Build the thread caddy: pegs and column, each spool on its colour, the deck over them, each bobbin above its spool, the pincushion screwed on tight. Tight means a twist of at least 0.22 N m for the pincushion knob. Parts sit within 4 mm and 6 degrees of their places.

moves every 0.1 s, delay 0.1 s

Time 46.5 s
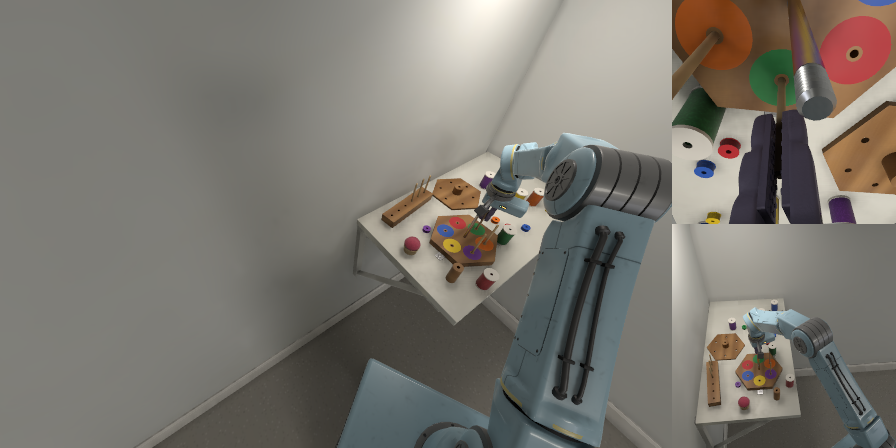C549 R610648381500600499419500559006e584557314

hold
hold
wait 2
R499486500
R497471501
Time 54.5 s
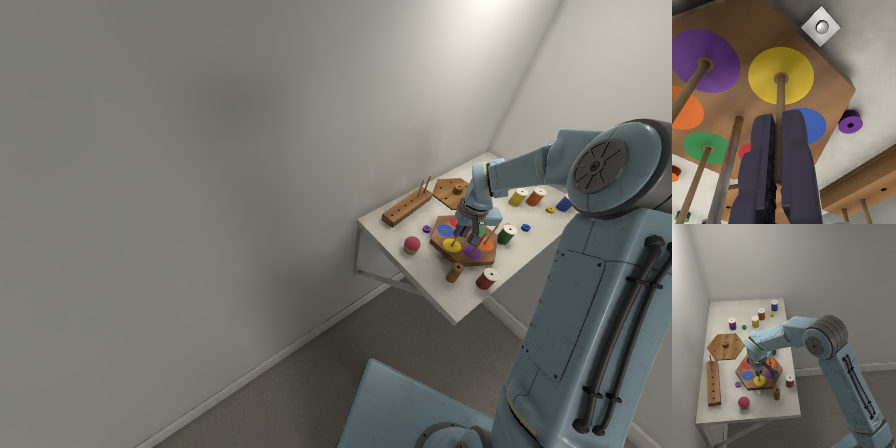C549 R586647365500600501400500502013e577543303

hold
hold
hold
R499490500
R497481503500500500505
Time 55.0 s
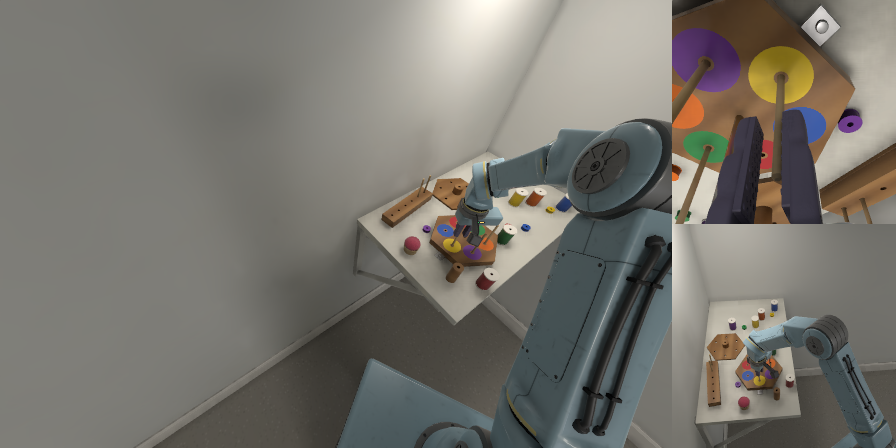C549 R586647365500600500400500502014e577543303

R494482514
R491488527
R487490541
R484488549
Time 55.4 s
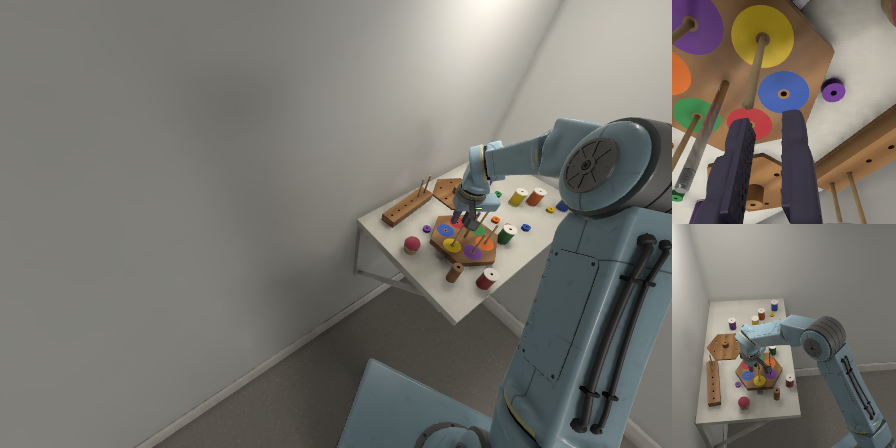C549 R582639376500600500400500502019e574545307

R482489553
R483489552
R485490546
R487492540
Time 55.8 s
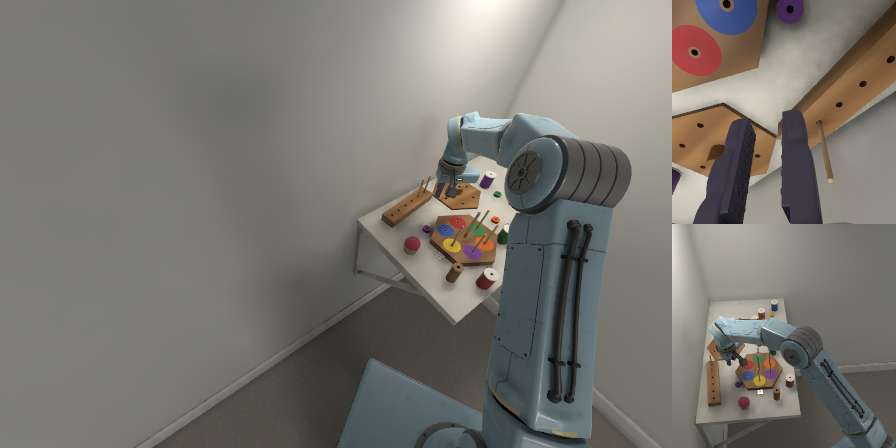C549 R575635396500600500400500502019e570555317

R489493536
R491494531
R492496526
R493498522
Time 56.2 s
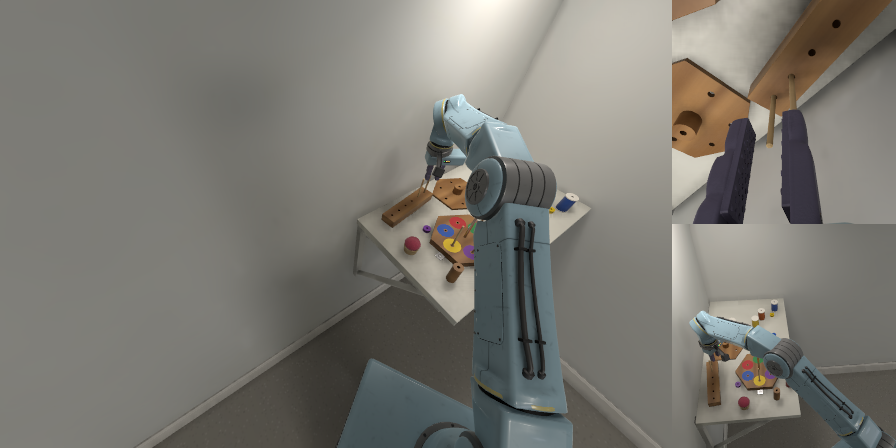C549 R571632412500600500400500502019e565574330

R495506516
R497513509
R500510504
hold
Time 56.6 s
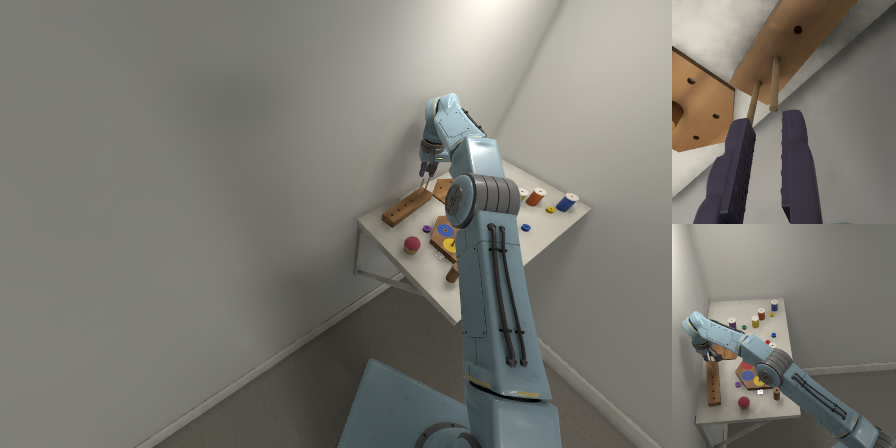C549 R569635416500600500400500502019e563584335

hold
hold
R501508500
R502517500
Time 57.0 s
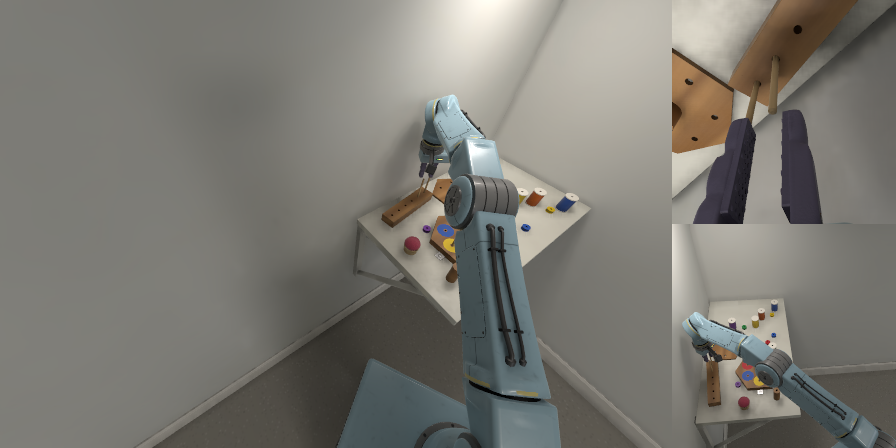C549 R569636417500600501400500502019e563584335

R503522501
R502522501
R501519500
R502514500
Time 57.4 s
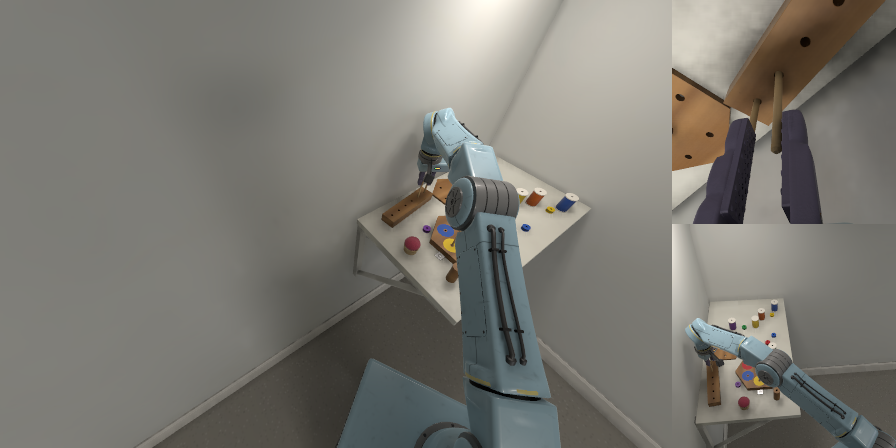C549 R570645417500600500400500502019e564585335

R501508500
R500503500
hold
R500499500500500500481
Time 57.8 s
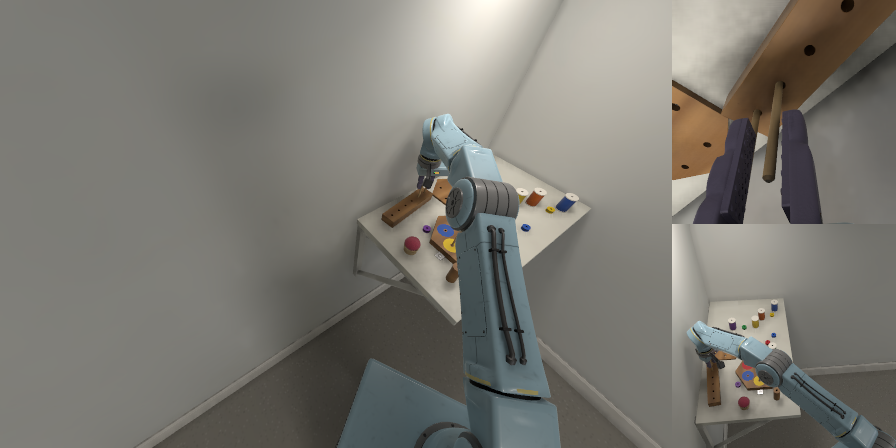C549 R570648417500600501400500502019e565586335

hold
hold
hold
hold
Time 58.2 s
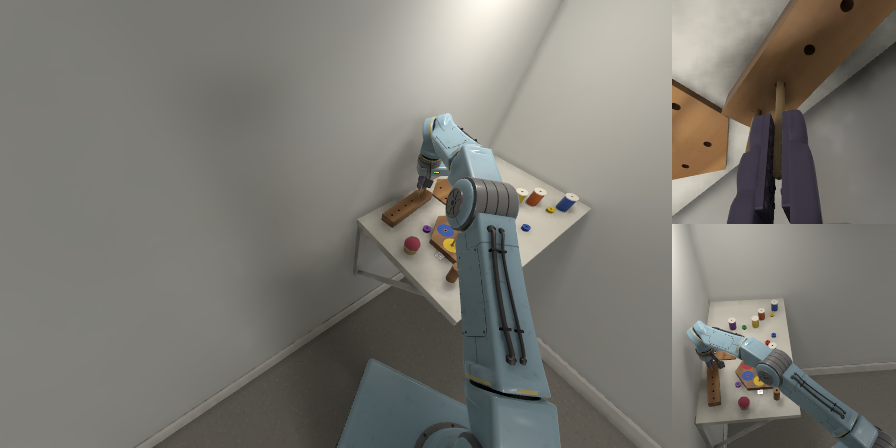C549 R570648417500600500400500502005e565586335

hold
hold
hold
R500487500
R501473499
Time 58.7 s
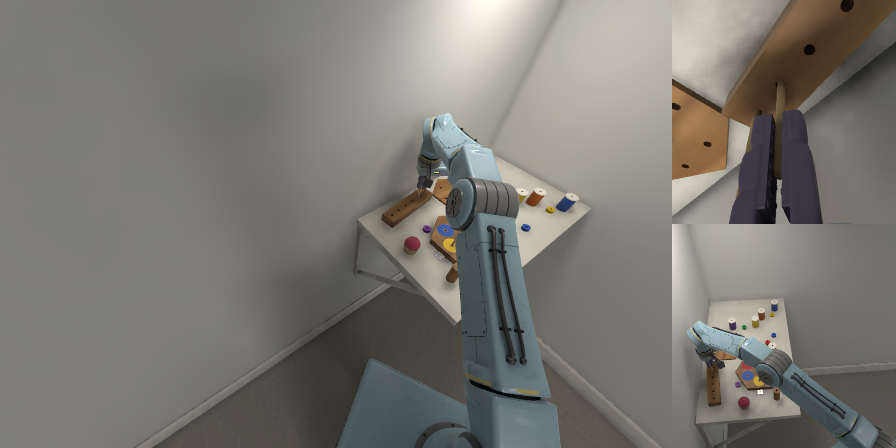C549 R570648417500600500400500502005e565586335

R504465494
R510467489
R518479481
R524493475
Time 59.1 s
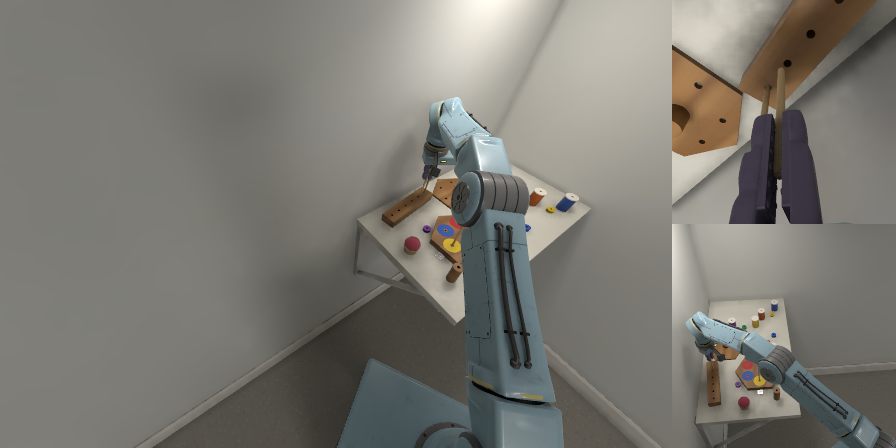C549 R573635414501600501400500502005e565579333

R530501469
R535505462
R538508459
R535509462
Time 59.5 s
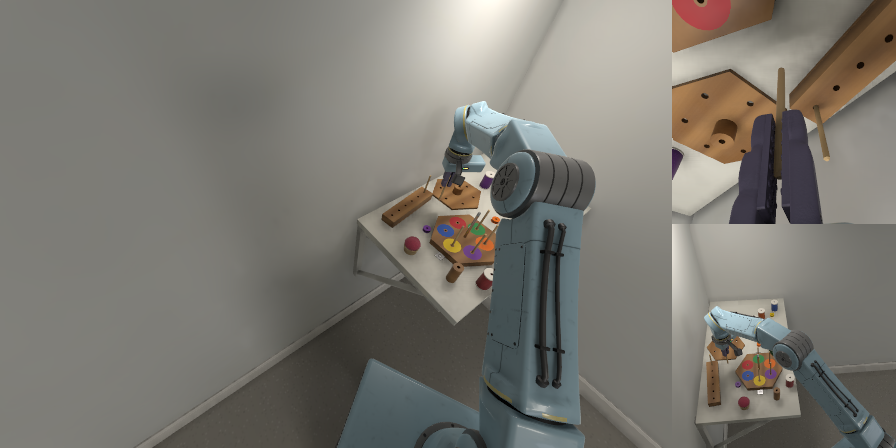C549 R587634398500600501400500502005e576559319

R526512472e519486482
R515517484
R506516494
R501511499
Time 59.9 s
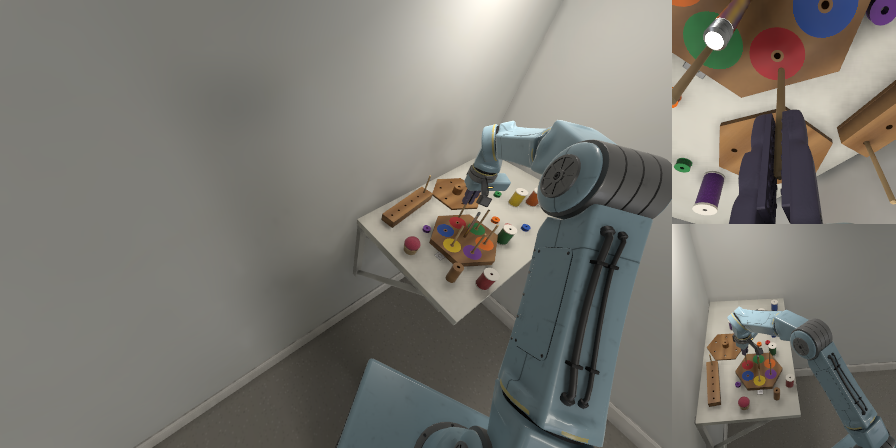C549 R597640388500600501400500502005e582556314

hold
hold
R499500500
hold
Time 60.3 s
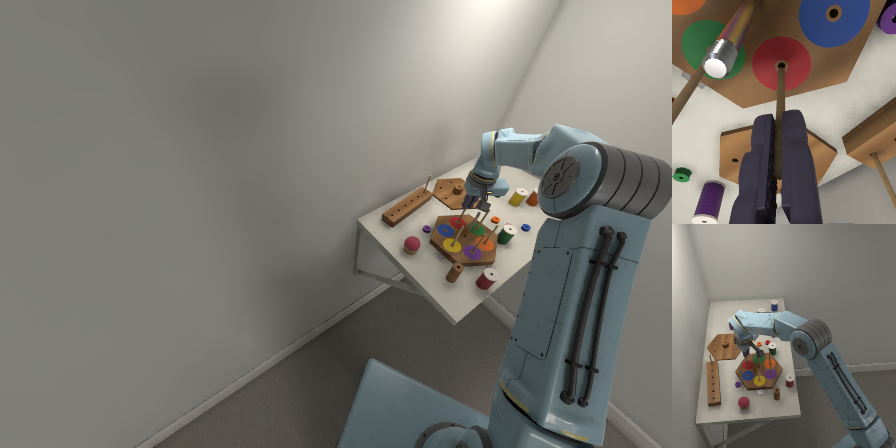C549 R597642388500600500400500502005e582556315

R500500500
R500501500
R500504500
R500506500
R500507500
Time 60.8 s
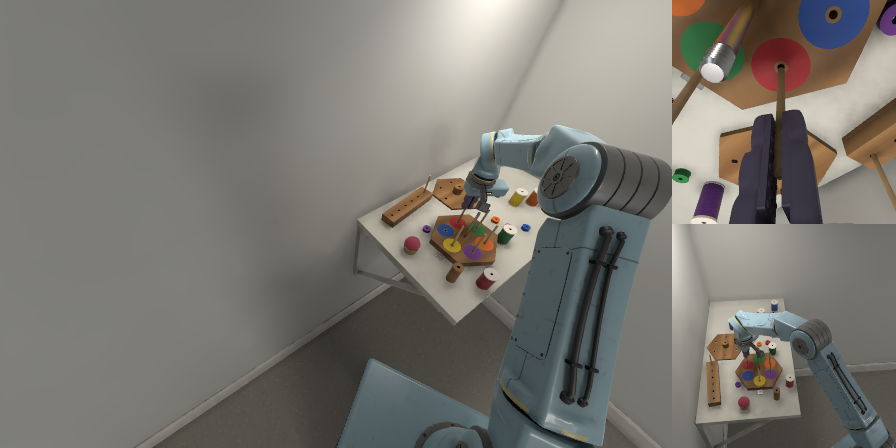C549 R597643388500600500400500502005e582557315

R500508500
R500510500
R500512500
R500514500
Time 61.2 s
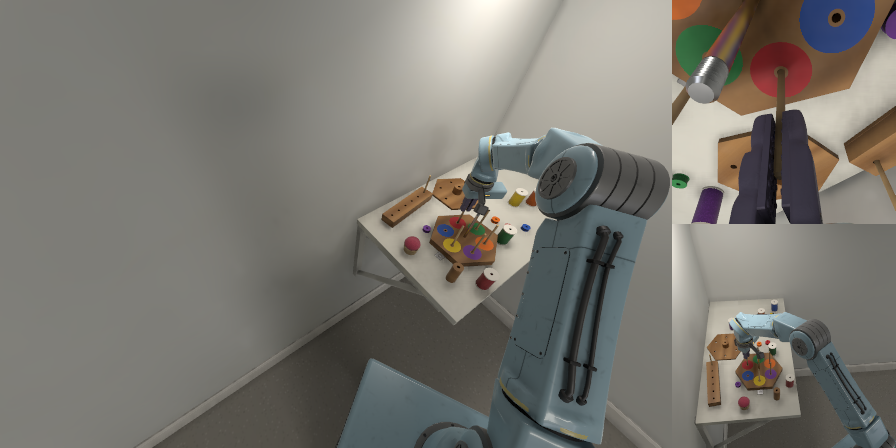C549 R597645388500600501400500502005e583558316

R500514500
hold
R500505499
R500501499
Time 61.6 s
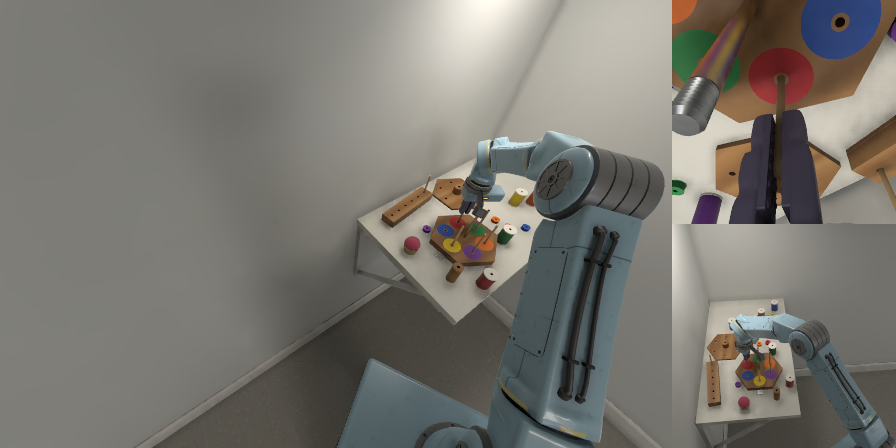C549 R597648388500600501400500502005e583559316

R500499499
R500498500
hold
hold
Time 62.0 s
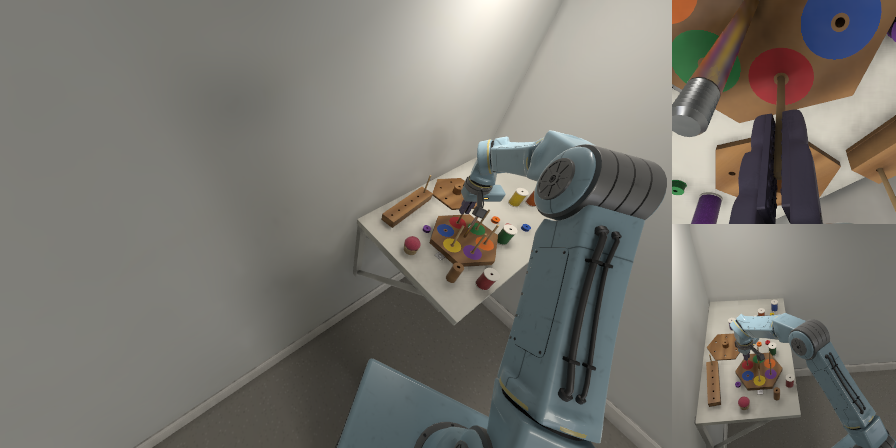C549 R597647388500600501400500502005e583558316

R500498499500500500510
R500498499500500500508
hold
hold
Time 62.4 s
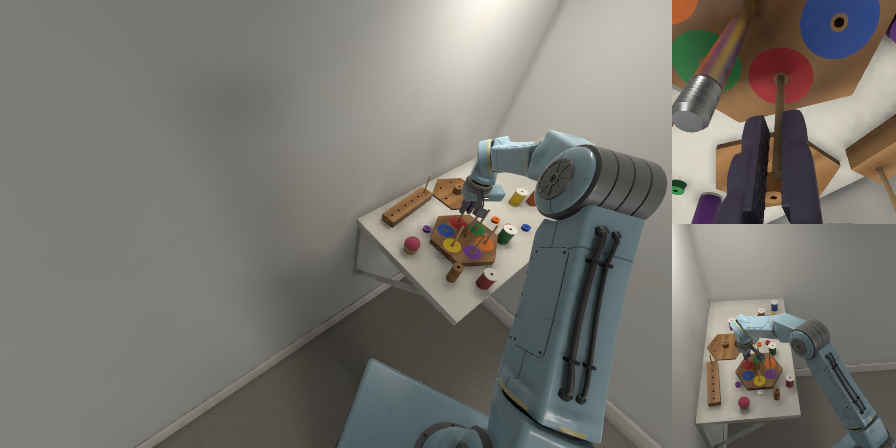C549 R597647388500600501400500502014e583558316

hold
hold
R499490501500499500500
R497480505500497500505
R494480515500490499500
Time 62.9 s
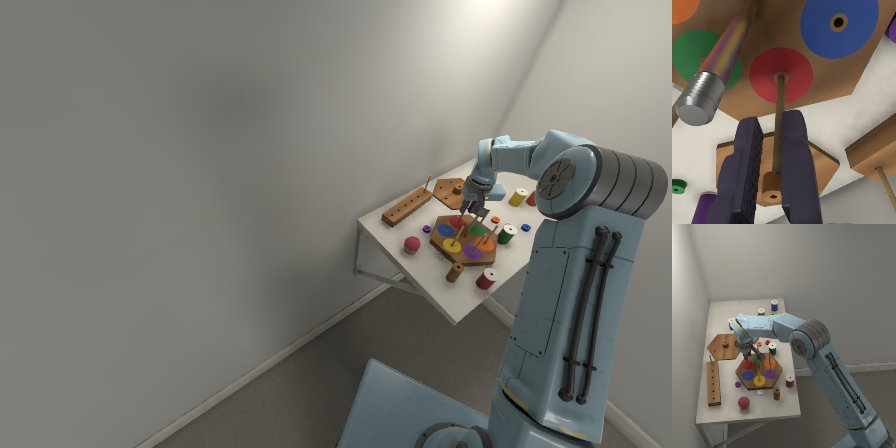C549 R597645388500600501400500501014e582558315

R492487526500483499500
R488489536501475499500
R484487540501471499500
R477487540501469499500
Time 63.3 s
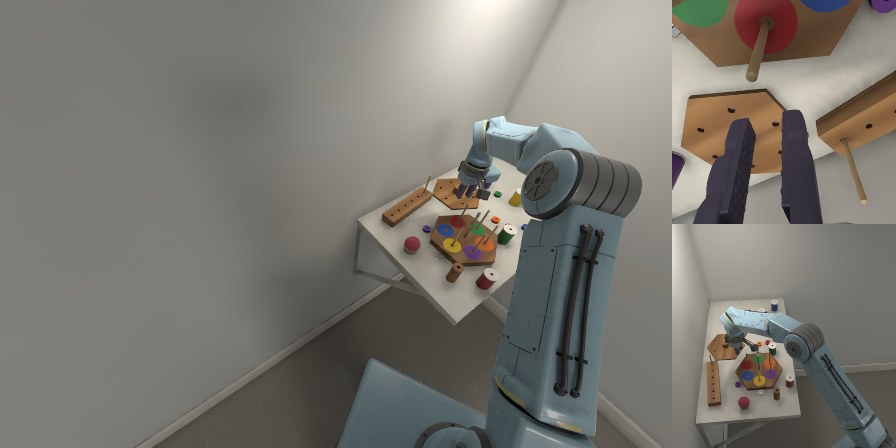C549 R594638398501600501403501477019e580563320

R472488536502470499500
R470489529502472499500
R473492523502476499500
R480500518501483500500
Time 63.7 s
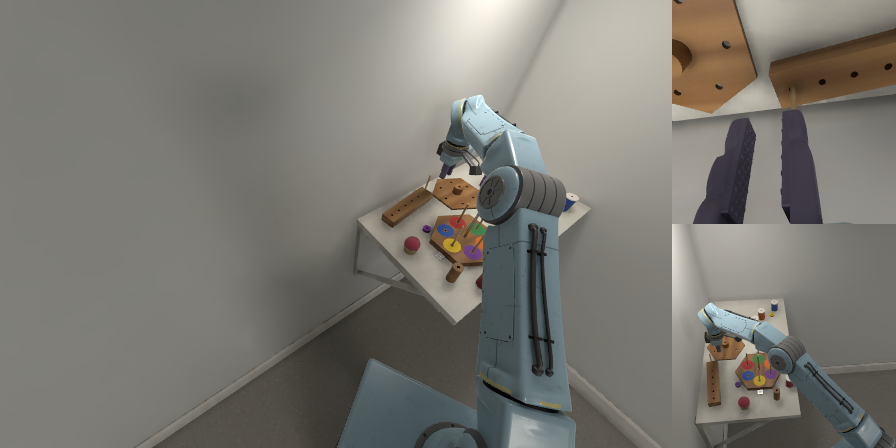C549 R582633414501600504422503437019e573578331

R489510512501491500500
R496513506500496500500
R499506502
hold
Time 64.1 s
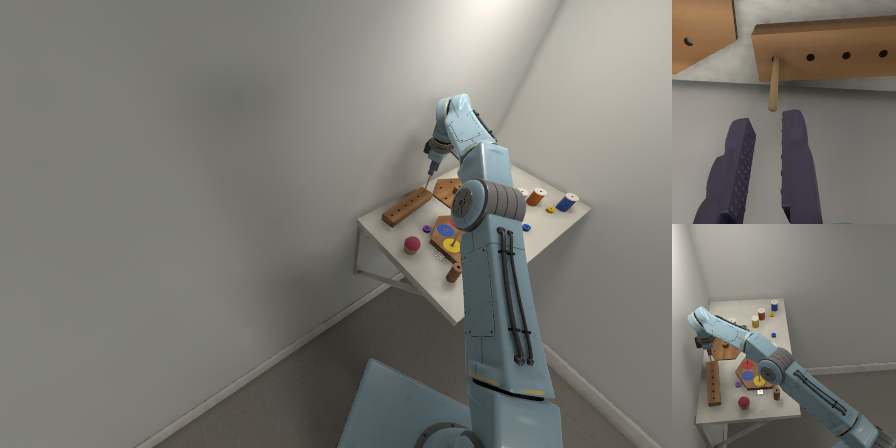C549 R576635419501600505434504425019e568588336

hold
R501501500
R502508501
R502516501
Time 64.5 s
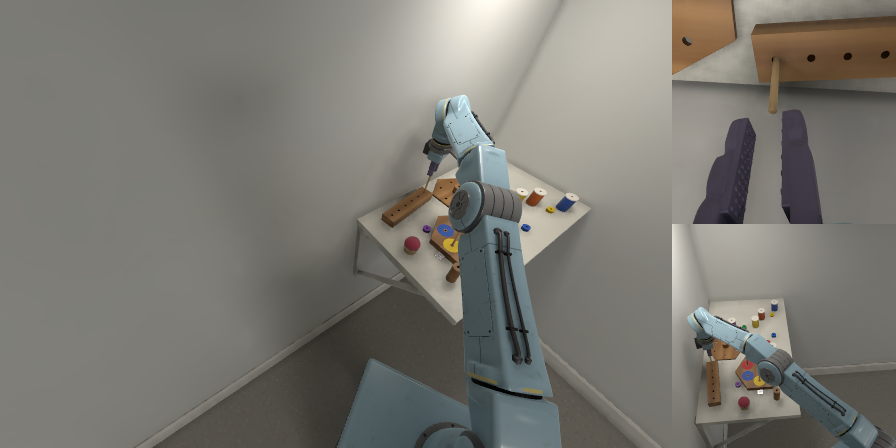C549 R577637420501600505434504425019e568590336

R502521502
R501521502
R501519502
R502514502
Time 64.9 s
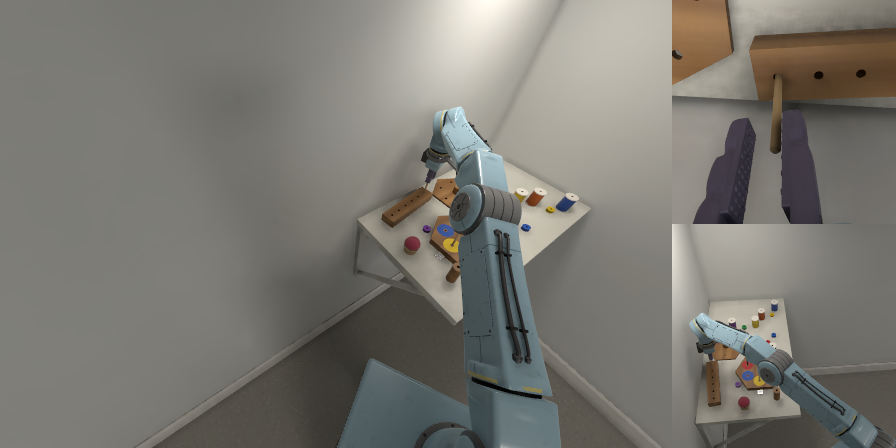C549 R577645420501600504434504425019e569592336

R501507502
hold
hold
R500500500500500501481
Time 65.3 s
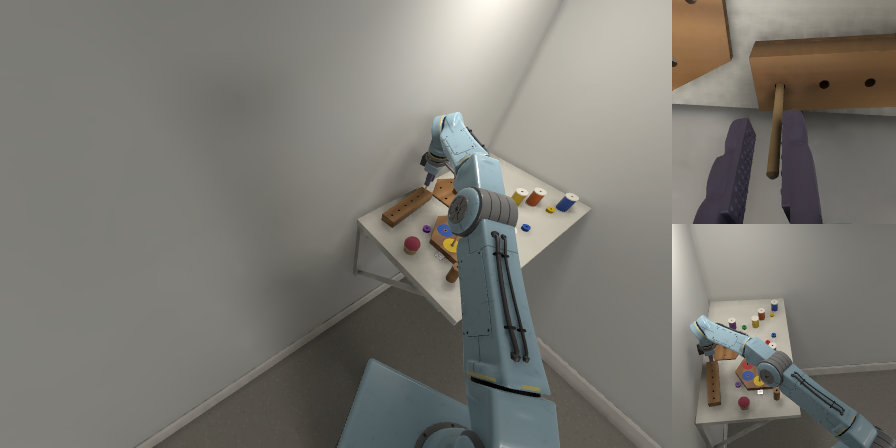C549 R577648421501600505434504425019e569594337

hold
hold
hold
hold
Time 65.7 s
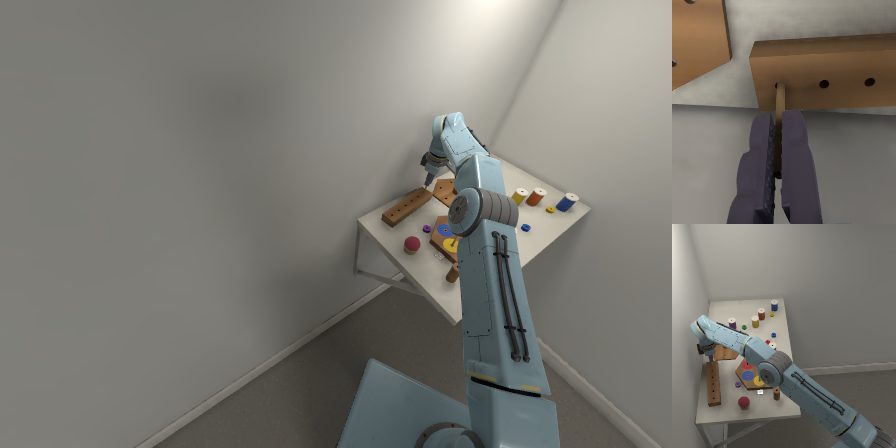C549 R577648421500600505434503425005e569594337

hold
hold
hold
R500486499
R500471496500501500500
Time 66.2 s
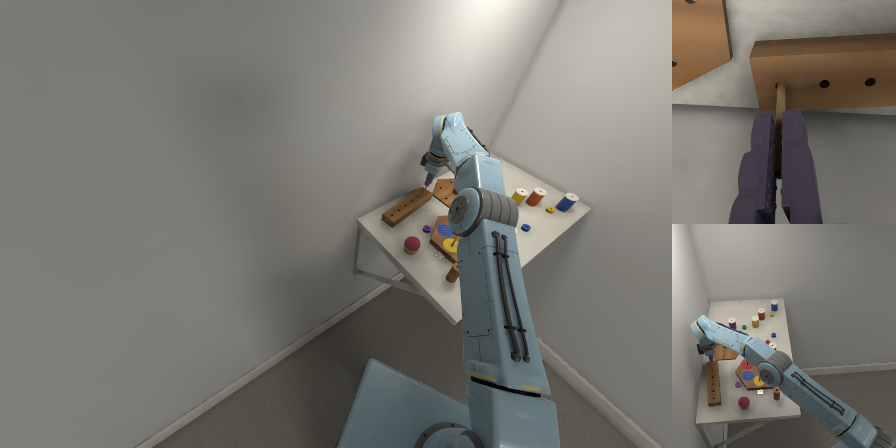C549 R577647421500600504434503425005e569594337

R502460489500504500500
R504459481499507500500
R505469475499510500500
R505484471499512500500
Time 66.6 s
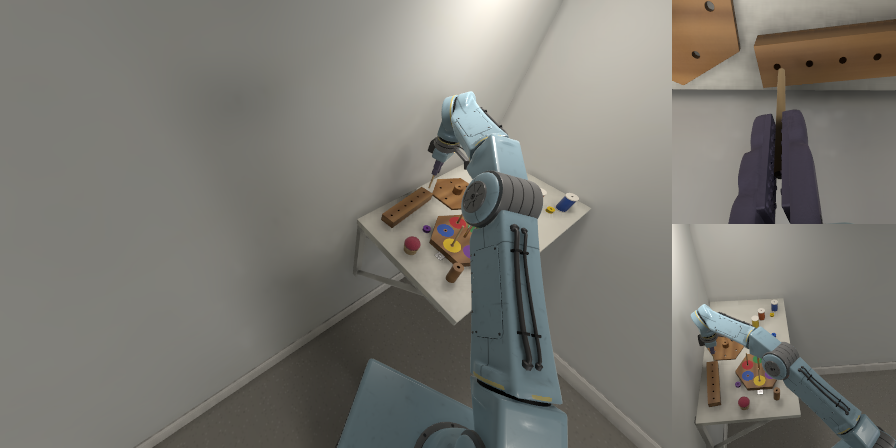C549 R579630414500600504427503431005e571576330

R506491469499513500500
R506492468499514500500
R507498463499516501500
R509504456498519501500
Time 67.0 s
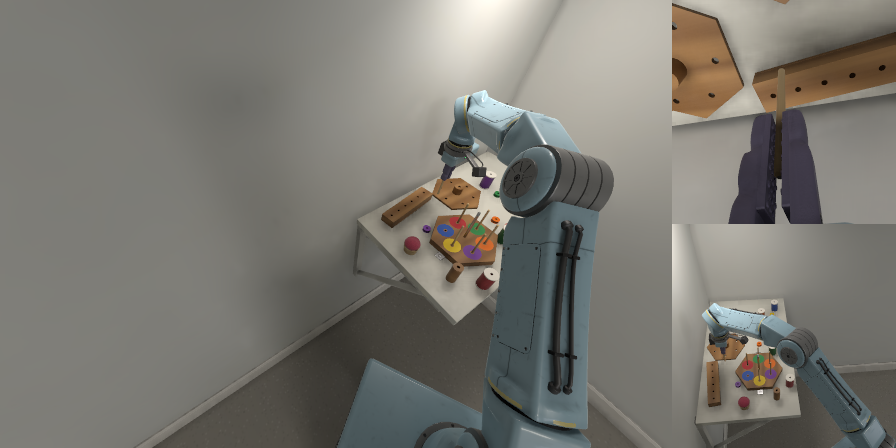C549 R581627401501600503416502446005e574561321

R509511454498520501500e509469470
R507522458498518501500e508478477
R506529467498514501500
R504530482499508500500
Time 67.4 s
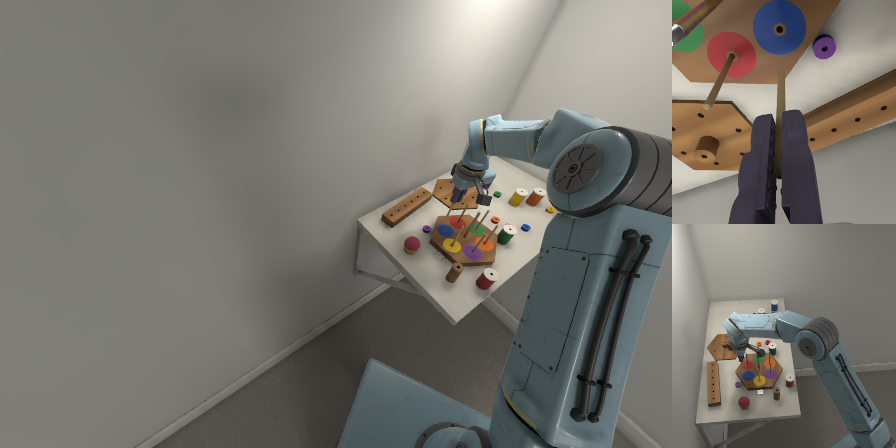C549 R584634382500600501404500472005e577548309

R502524494
R500513500
R499504500500500500500
hold
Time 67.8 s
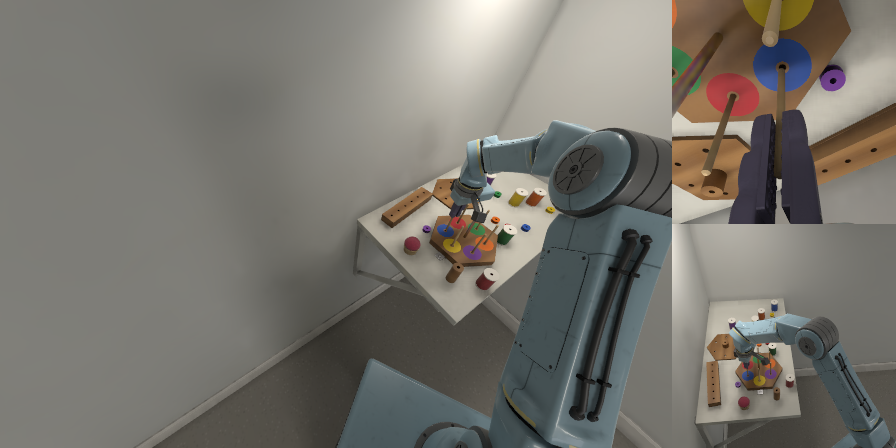C549 R585642379500600500403500476005e578549309

hold
R500502500
R500505500
R500506500
R500506500
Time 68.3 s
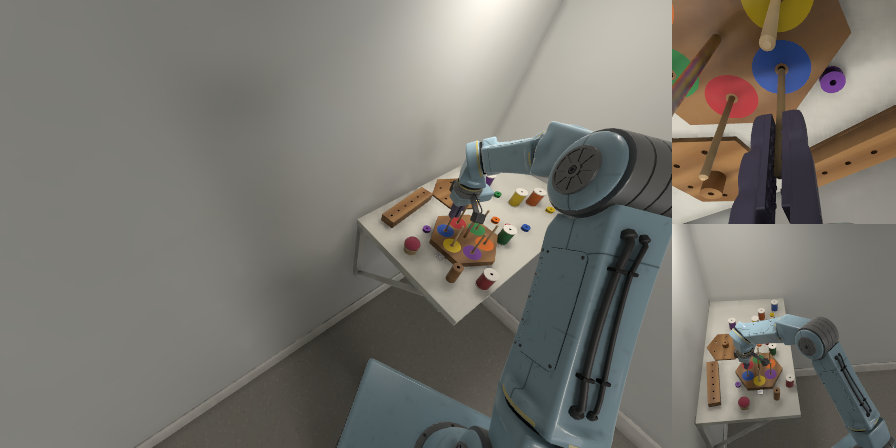C549 R585643379500600500403500476005e578549309

R500506500
R500507500
R500506500
hold
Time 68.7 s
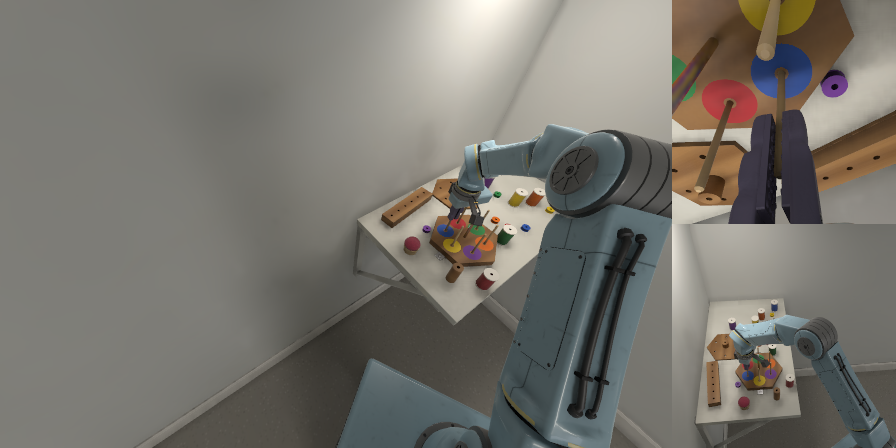C549 R585645379500600501403500476005e579550310

hold
R500506500
R500509500
R500511500
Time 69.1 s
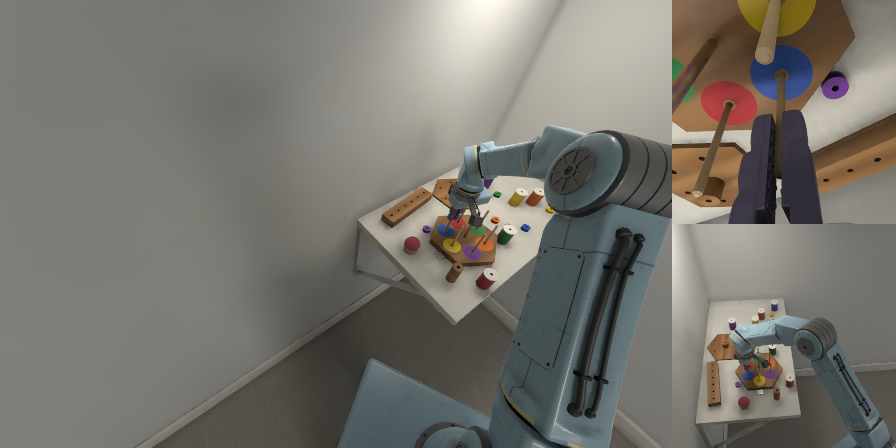C549 R585646379500600501403500476005e579550311

R500511500
R500508500
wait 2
R500503500
R500499500
